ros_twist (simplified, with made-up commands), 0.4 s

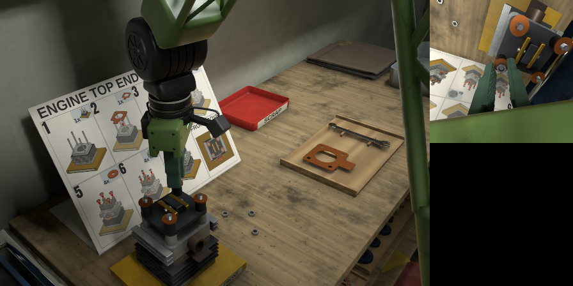R 606 96 173, 0 0 -100, -83 56 0, 19. Base. Camera 65 285 614, 76 -37 -54, -44 -90 -1

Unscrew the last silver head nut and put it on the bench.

twist: {linear: {x: 0.000, y: 0.000, z: 0.000}, angular: {x: 0.00, y: 0.01, z: 0.00}}
gripper: {position: 0.000}
cmd_vel: {linear: {x: 0.000, y: 0.000}, angular: {z: 0.000}}
